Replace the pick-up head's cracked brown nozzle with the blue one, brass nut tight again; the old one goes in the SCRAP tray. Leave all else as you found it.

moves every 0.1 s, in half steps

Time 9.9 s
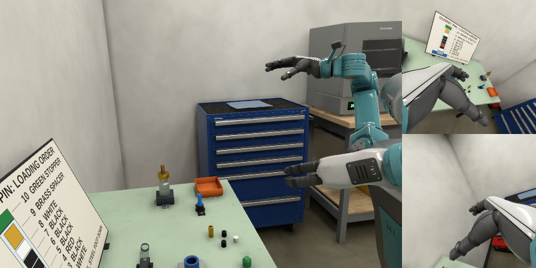C515 R564518496404526487481475595096t515488623i521606624m504606625e657537532 L557553381500532595597476508096t515512623i521394624m504394625e587597305

hold
R500498500
R502494499 L500502500
R503490501e509486495 Le508500498
R503484501e513478495 Le514498497
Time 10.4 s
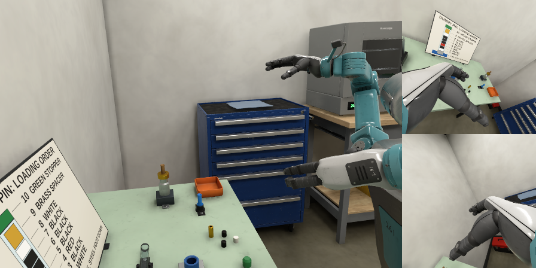C515 R564517496404526487481475595096t515488623i521606624m504606625e657536532 L557553381500532595597476508096t515512623i521394624m504394625e587597305

R504478500e513472495 L500500500e519498497
R502476499e511468495 Le520500499
R500472500e512464494 Le523498497
R500468500e512460494 L500502500e526496498
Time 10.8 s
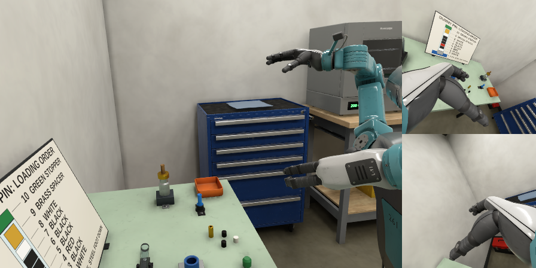C515 R565511496404526487481475595096t515488623i521606624m504606625e660530530 L557553381500532595597476508096t515512623i521394624m504394625e592596305

R502464499e512456494 Le530496498
R500462500e512452494 Le533494499
R500460500e514450493 Le535492498
R500458500e514450493 Le535492498
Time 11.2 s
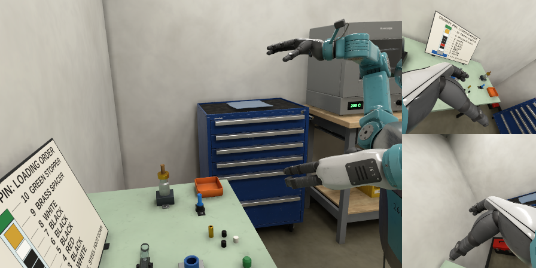C515 R565503496404526487481475595096t515488623i521606624m504606625e663519529 L557553381500532595597476508096t515512623i521394624m504394625e598595304

R500456500e512450494 Le534490501
R500456500e512448492 Le534490501
R500456500e512448492 Le534488501
R500456500e510450493 Le534488501
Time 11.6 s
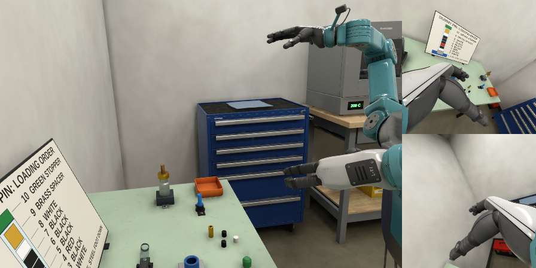C515 R565494496404526487481475595096t515488623i521606624m504606625e665508527 L557553381500532595597476508096t515512623i521394624m504394625e606593305

R498456501e508450494 Le534486501
R498458501e508450494 L500500500e535484502
R500460500e508450494 Le535484502
R499462498e509450495 Le533484503
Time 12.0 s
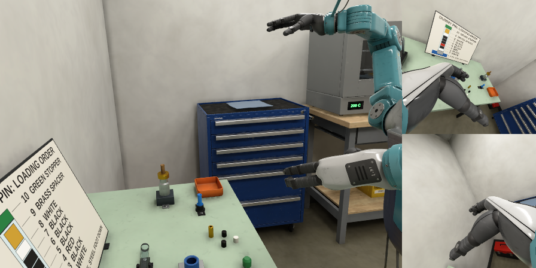C515 R565484496404526487481475595096t515488623i521606624m504606625e667498526 L557553381500532595597476508096t515512623i521394624m504394625e613590305

R497466499e507452496 L500500500e533482503
R498470501e507452496 Le531482504
R498474501e505458497 Le529484503
R500478500e505468497 L500498500e521486502
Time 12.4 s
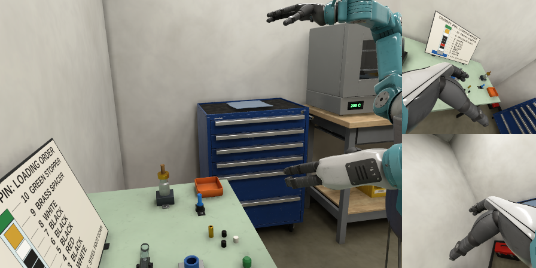C515 R565478496404526487481475595096t515488623i521606624m504606625e669488525 L557553381500532595597476508096t515512623i521394624m504394625e619586306

R497482499e503476496 Le514490502
R497486499e503484496 L500498500
R498490501e501490497
Re502494499
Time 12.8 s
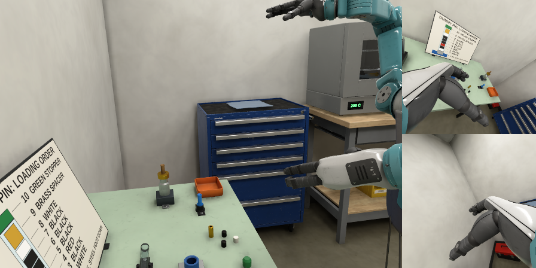C515 R564475496404526487481475595096t515488623i521606624m504606625e669484524 L557553381500532595597476508096t515512623i521394624m504394625e622585306

R500498500
hold
hold
B502500498
B507500490
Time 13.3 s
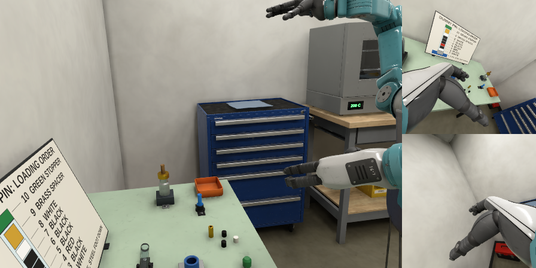C515 R564475496404526487481475595096t515488623i521606624m504606625e669483524 L557553381500532595597476508096t515512623i521394624m504394625e622584306

B515500478
B524500466
B532499455
B539498445
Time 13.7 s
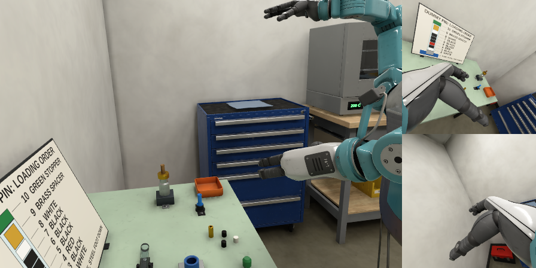C515 R563475506403526497490475596096t515488623i521606624m504606625e670483524 L544553393509532594597476499096t515512623i521394624m504394625e601584312

B545498437
B549498431
B552497427
L500500500 B553496424
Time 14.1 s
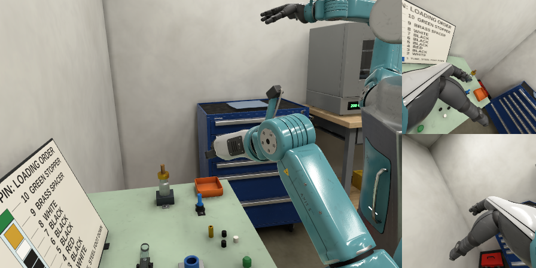C515 R562475528405526516510475596096t515488623i521606624m504606625e670484524 L520553421528532590595476479096t515512623i521394624m504394625e560584330

B554496424
B553497425
B550498429
B546498434
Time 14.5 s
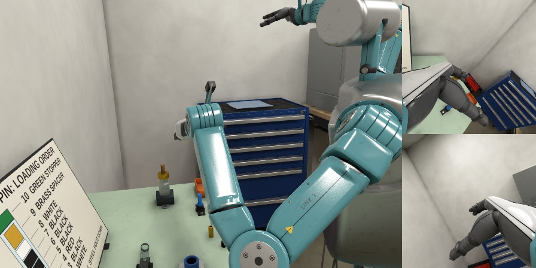C515 R566475553411526538532475592096t515488623i521606624m504606625e671484524 L501553458548532581587476458096t515512623i521394624m504394625e520584360

B541498442
B535498451
B527499461
B519500472
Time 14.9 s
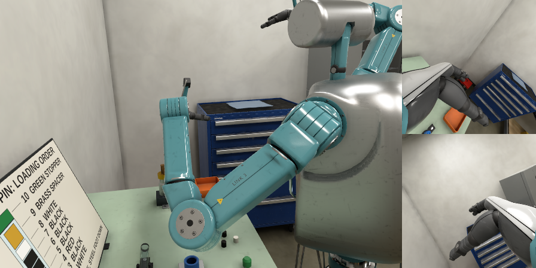C515 R573475569418526551545475586096t515488623i521606624m504606625e672484523 L494553485560532573580476445096t515512623i521394624m504394625e497584385

B511500484
hold
hold
hold
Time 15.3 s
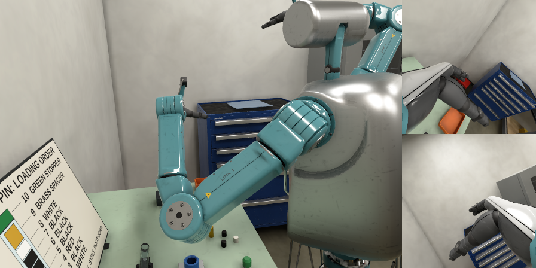C515 R575475571419526553548475584096t515488623i521606624m504606625e672483523 L493553490562532571578476443096t515512623i521394624m504394625e493584390

hold
hold
hold
hold
hold
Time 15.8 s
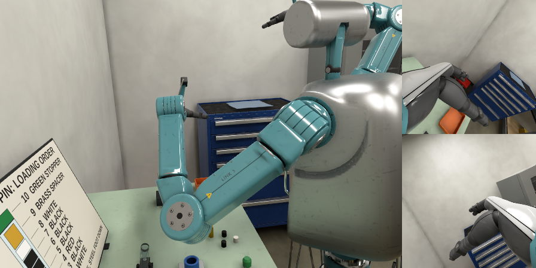C515 R575475571419526553548475584096t515488623i521606624m504606625e672483523 L493553489562532571578476443096t515512623i521394624m504394625e493584390

R501502502
R503506505497498499500
R503512510493496499500
R506518515491494500500
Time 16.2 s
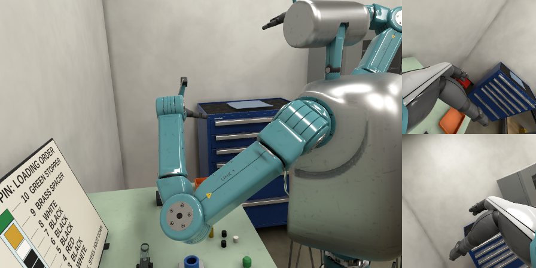C515 R575477573419528551546478586096t515488623i521606624m504606625e673485525 L493553489562532571578476443096t515512623i521394624m504394625e493584390

R506526520488490499500
R506534524484488499500
R505540527481486498500
R503548528479482499500
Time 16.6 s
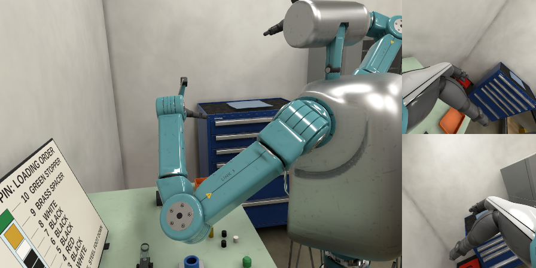C515 R576484577414534539538488592096t515488623i521606624m504606625e676491531 L493553489562532571578476443096t515512623i521394624m504394625e493584390

R500556527479476499500
R494562523478472500500
R487566518476470501500
R480570513477468503500
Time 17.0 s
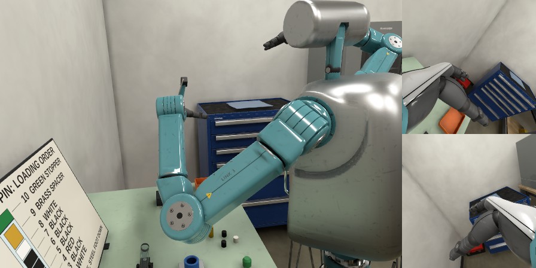C515 R574496581409538518520502598096t515488623i521606624m504606625e680506543 L493553490562532571578476443096t515512623i521394624m504394625e493584390

R473574505479464506500
R465576498479462506500
R458578492480462508500
R451582487481464507500
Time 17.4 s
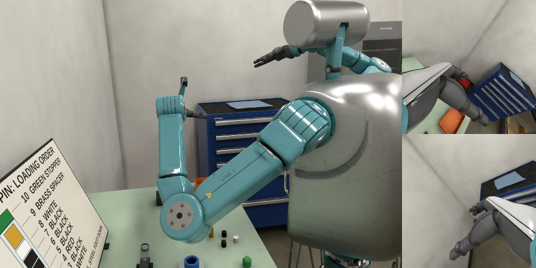C515 R566514579407532483489520597096t515488623i521606624m504606625e678527556 L493553489562532571578476443096t515512623i521394624m504394625e493584390

R442590483483468502500
R435598479487472496500
R426606470490474489500
R417612457496476484500
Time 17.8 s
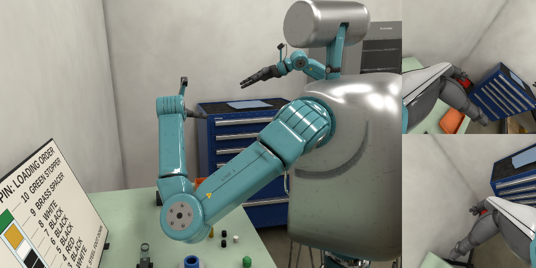C515 R552536572414534461471529591096t515488623i521606624m504606625e665549566 L493553489562532571578476443096t515512623i521394624m504394625e493584390

R411612444502478479500
R412604428507478474500e393556523
R413592414513476473500e390540518
R420578406519476477500e388528510
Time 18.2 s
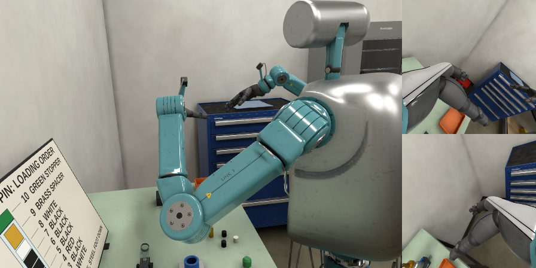C515 R536556558428549452462530587096t515488623i521606624m504606625e642562571 L493553490562532571578476443096t515512623i521394624m504394625e493584390

R428566402525476478500e389520503
R437552404527476482500e393510497
R447542406528478484500e402502492
R458536414529480487500e409494488
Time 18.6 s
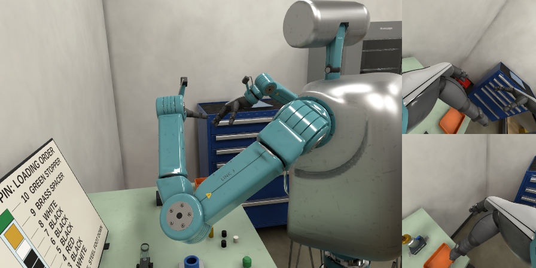C515 R522569535446570453449518584096t515488623i521606624m504606625e620565570 L493553490562532571578476443096t515512623i521394624m504394625e493584390

R467528422529482490500e421490486
R476522431527484491500e432488485
R482516442524486494500e443488484
R486512455521488496500e455490487
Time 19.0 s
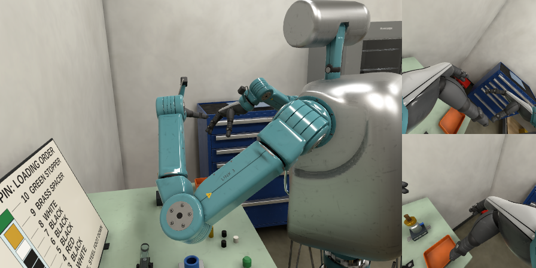C515 R517574523454580461441506581096t515488623i521606624m504606625e605563567 L493553489562532571578476443096t515512623i521394624m504394625e493584390

R490508467514492497500e466492490
R494506479510494497500
R496504488
R500502496
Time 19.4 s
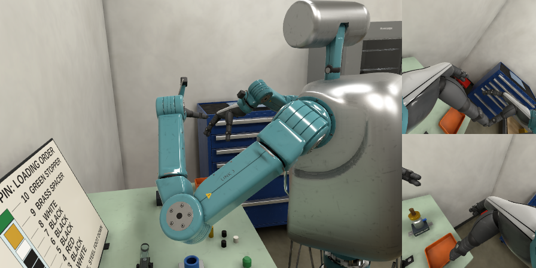C515 R516576518457584466438500578096t515488623i521606624m504606625e599561565 L493553489562532571578476443096t515512623i521394624m504394625e493584390

R500500500500500500500
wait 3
Ri498500500m500487500
Ri496500500m500461491
Ri495500500m501443468
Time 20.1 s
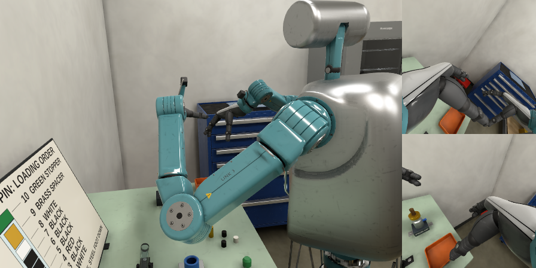C515 R516576518457584466438500578096t515488623i520606624m504599625e599561565 L493553489562532571578476443096t515512623i521394624m504394625e493584390

Rm502452453
Ri498500500m502475459
hold
Rm501499492
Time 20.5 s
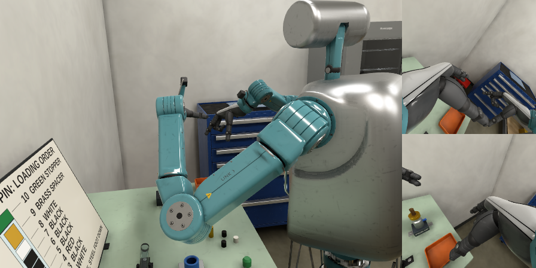C515 R516576518457584466438500578071t515488623i516605624m506544577e599561565 L493553489562532571578476443096t515512623i521394624m504394625e493584390

hold
Rt500504501i499496501m500500499 L496502500496500505500t500496501i500504501m500504500
Rt500510501i499490501 L483510497485500514500t500490501i500510501m500510500
Rt500511501i500489501 L473516496475500522500t500489501i500512501m500512500
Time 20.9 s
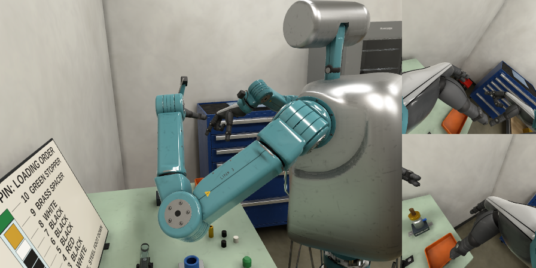C515 R516576518457584466438500578065t515492624i515601625m506543574e599561565 L492554489561538570579477444094t515508624i521399625m504398625e492582390

Rt500513500i500487500 L468518494473500525500t500488500i500512500m500512500
Rt500512500i500487500 L469518496471500526500t500488500i500511500m500512500
R502500499t500513500i500487500 L469518496471500526500t500488500i500511500m500512500
Rt500514500i500487500 L469518496471502526500t500496500i500502500m500501500
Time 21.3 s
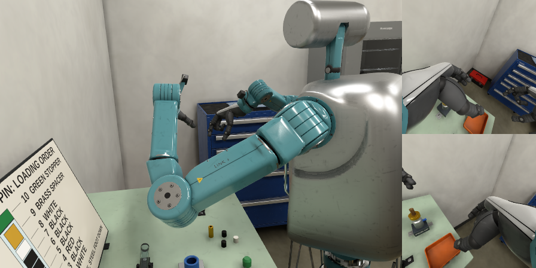C515 R516576518457584466438500578044t515505624i515586625m506543574e599561565 L486558488553560560583480448068t515495624i521412626m504411625e487574393

Rt500513500i500488500 L469518496471502526500t500486500i500508500m500504500
Rt500510500i500495500 L471518497471500526500t500497500i500503500m500504500
Rt500502500i500495500 L471520497471500526500t500491500i500506500m500505500
Rt500501500 L471520497473500525500t500503500i500499500
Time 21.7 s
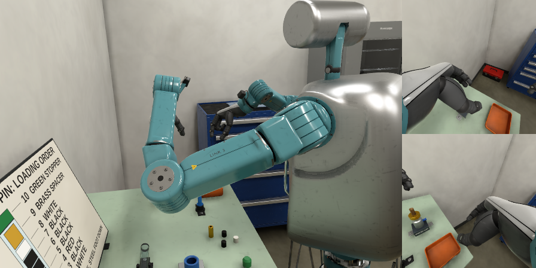C515 R516576518457584466438500578024t515520624i515574625m506543574e599561565 L478564486538582543586485451051t515485625i521420626m504418625e483567397

Rt500499500i500499500 L471520497473500525500i500499500
Rt500511498i501490498m500500498 L472522498471500526500
Rt500503500i500499500m499500500 L475524499471502526500
Rt501509499i501492499m500500499 L480530501472502528500
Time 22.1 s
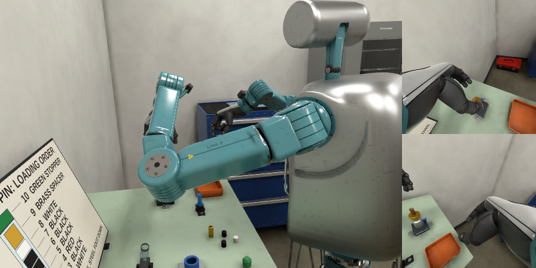C515 R516576518457584466438500578018t515523624i516569625m506543573e599561565 L472568485524594526588491453054t515487625i521419626m504418625e481563402

Rt500497501i499504501m500500501 L487542500472500528500
L494550501473500525500
L497548504477500521500
L501538502483500515500
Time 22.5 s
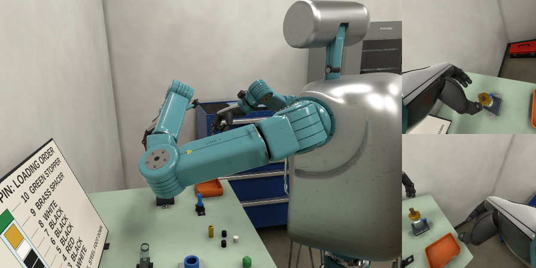C515 R516576518457584466438500578019t515523624i515571625m506543574e599561565 L469579485504600504589498454054t515488625i521419626m504418625e481563406

L503522501491500509500
L500510500
hold
hold
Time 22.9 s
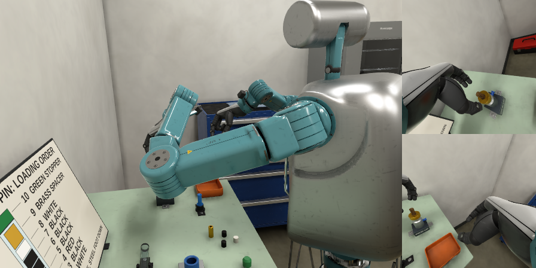C515 R516576518457584466438500578020t515522624i515571625m506543574e599561565 L469582485500600500589500454054t515488625i521419626m504418625e481564407

hold
L497502504500512500500t500497500i500503500m500504500
L496504506500528500500t500491499i500505499m500503499
L497504504500552500500t500498500i500502500m500502500
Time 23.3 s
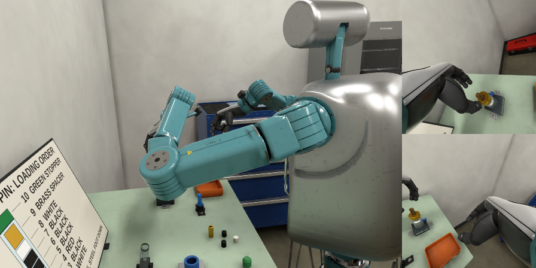C515 R516576518457584466438500578020t515522624i515571625m506543574e599561565 L468582485500600500581500442046t515483624i521422625m504421625e481564405

L498502501500574500500t500492499i500505499m500503499
L499500498500594500500t500502500i500500501m500501500
L500500500500606500500
L500500500502612499500i500498500
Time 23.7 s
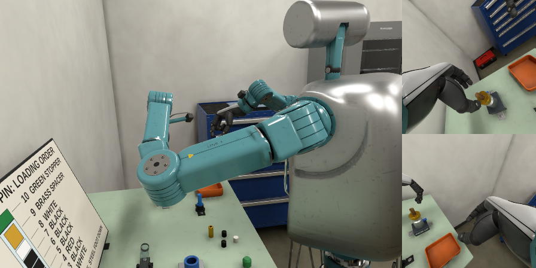C515 R516576518457584466438500578020t515522624i515571625m506543574e599561565 L468583485500600499525499403046t515483624i521423626m504422625e482563397

L498498501502614499500
L498498501502614499500
L500500500500614500500
L501500502500614500500
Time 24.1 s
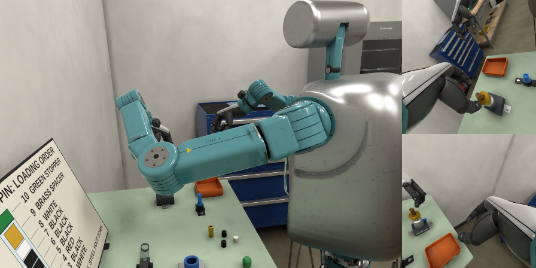C515 R516576518457584466438500578020t515522624i515571625m506543574e599561565 L468583485500600500445500416047t515484624i521422625m504422625e481561406

L501500502500614500500
L503500501498614501500e505442603
L503502501498608501500e512424593
L499518498499582503500e513444570
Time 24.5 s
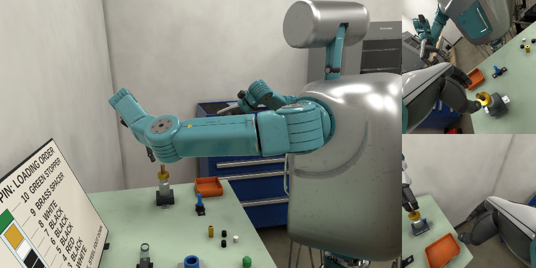C515 R516576518457584466438500578020t515522624i515571625m506543574e599561565 L468583486501600500404501473047t515484624i521422625m504422625e482551427

L497540499501554502500e514478545
L499554498500540500500e513500534
L497554499498536501500e516506535
L498546501499532503500e514506531
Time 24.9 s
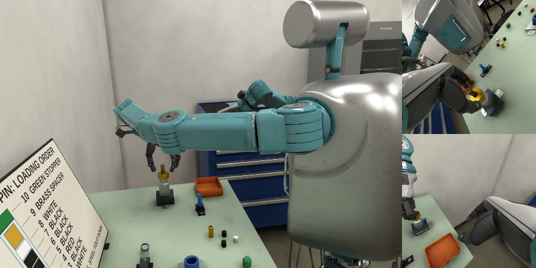C515 R516576518457584466438500578020t515522624i515571625m506543574e599561565 L468594485501600500401501510047t515484624i521422625m504422625e485549435

L500538500499524503500e512504523
L500524500501514502500e505500513
L500510500500506500500
hold
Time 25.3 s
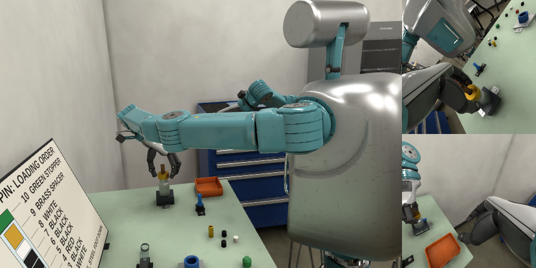C515 R516576518457584466438500578020t515522624i515571625m506543574e599561565 L468598485500600500402500520047t515484624i521422625m504422625e486549439

hold
hold
Lt500494500i500505500m500505500
Lt500489500i500511500m500510500
Lt500488500i500511500m500511500
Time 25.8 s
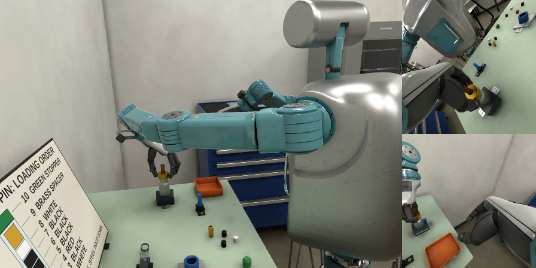C515 R516576518457584466438500578020t515522624i515571625m506543574e599561565 L468598485500600500402500519034t515478624i521429625m504429625e486549439

Lt500497500i500501500m500501500
Lt501490497i500504498m500499499
Lt502479494i499511497m500502498
Lt502477493i499513496m500505498
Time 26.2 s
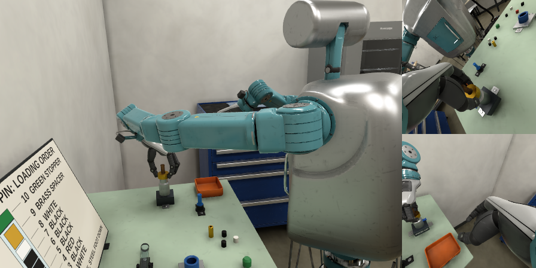C515 R516576518457584466438500578020t515522624i515571625m506543574e599561565 L468598485500600500402500519031t515476624i521430625m504430624e486549439

Lt502477493i499514496
L503500501500492500500t503476493i499515496m500505499
L503500501500478500500t503473491i500518495m500508498
L503500501500460500500
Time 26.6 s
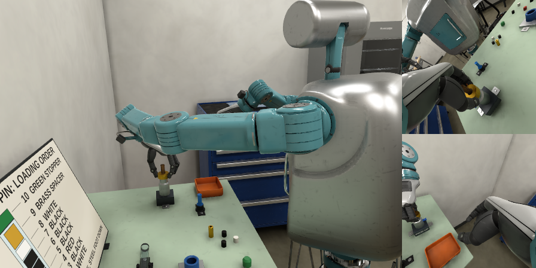C515 R516576518457584466437500578020t515522624i515571625m506543574e599561565 L468598485500600500400500508029t515475624i522431625m504431624e485549437

L503500501500444500500
L503500501502428499500
L500500500502412499500
L500500500500400500500e482516386
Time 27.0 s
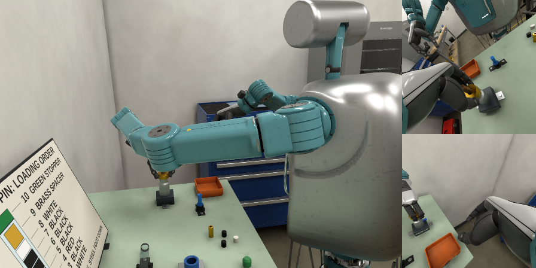C515 R516576518457584466437500578020t515522624i515571625m506543574e599561565 L468598485499600500411499454029t515475624i523431625m504432624e481554420

L503500501500396500500
L503500501502394499500
L500500500502394499500
L501500502502398499500e506486423
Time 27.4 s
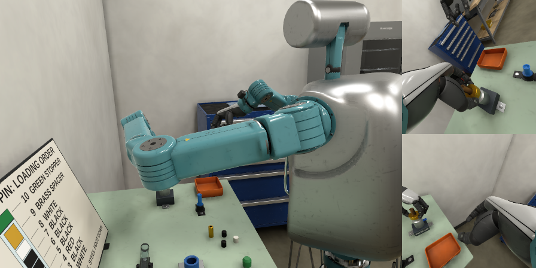C515 R516576518457584466437500578020t515522624i515571625m506543574e599561565 L468598485499600499469499405029t514475624i523431625m504432624e480555398

L501500502502404499500
L501500502502408499500
L501500502502408499500
L501500502502404499500
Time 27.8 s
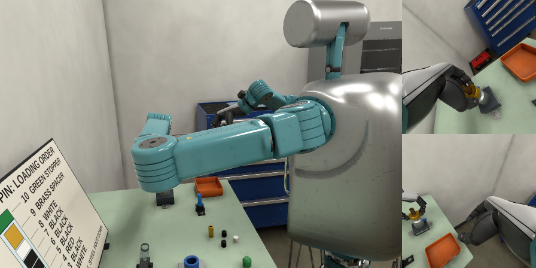C515 R516576518457584466438500578020t515522624i515571625m506543574e599561565 L468598485500600500535500406029t514475624i523431625m503431624e481552390

L501500502500400500500t505473491i498517495m501507498
L501500502500396500500
L499500503500394500500
L499500503500394500500
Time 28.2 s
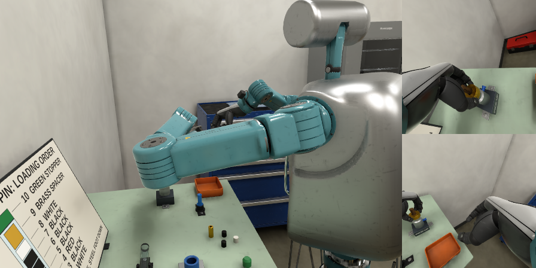C515 R516576518457584466438500578020t515522624i515571625m506543574e599561565 L468598485500600501590500455029t514475624i522431625m504431624e480555399

L498500501497394499500
L501500502497394499500e506502600
L501502502497394499500e507474597
L501502502497394499500t506473491i498517495e510444594
